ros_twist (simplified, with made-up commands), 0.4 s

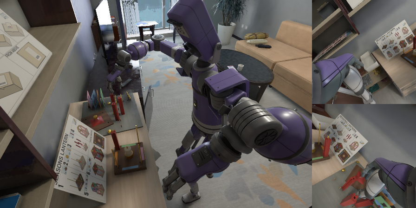R 489 -294 264, 0 0 -100, 93 38 0, 38, tips 15 20 124, 24 73 125, 6 74 125, -10 40 66. L 300 500 463, 0 0 -100, -100 0 0, 96, tips 15 12 123, 21 -106 124, 4 -106 125, -13 -107 122. Base. Camera 414 689 893, -15 -76 -63, -97 23 -4

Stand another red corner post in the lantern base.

right_twist: {linear: {x: -0.010, y: -0.059, z: -0.138}, angular: {x: 0.01, y: 0.00, z: -0.22}}
right_gripper: {position: 0.038}
right_thumb: {thumb_x: 0.000, thumb_y: 0.000, thumb_z: 0.000}
right_index: {index_x: 0.000, index_y: 0.000, index_z: 0.000}
right_middle: {middle_x: 0.000, middle_y: 0.000, middle_z: 0.000}
right_ring: {ring_x: 0.000, ring_y: 0.000, ring_z: 0.000}
left_twist: {linear: {x: 0.000, y: 0.000, z: 0.000}, angular: {x: 0.00, y: 0.00, z: 0.00}}
left_gripper: {position: 0.096}
left_thumb: {thumb_x: 0.000, thumb_y: 0.000, thumb_z: 0.000}
left_index: {index_x: 0.000, index_y: 0.000, index_z: 0.000}
left_middle: {middle_x: 0.000, middle_y: 0.000, middle_z: 0.000}
left_ring: {ring_x: 0.000, ring_y: 0.000, ring_z: 0.000}
cmd_vel: {linear: {x: 0.000, y: 0.000}, angular: {z: 0.000}}
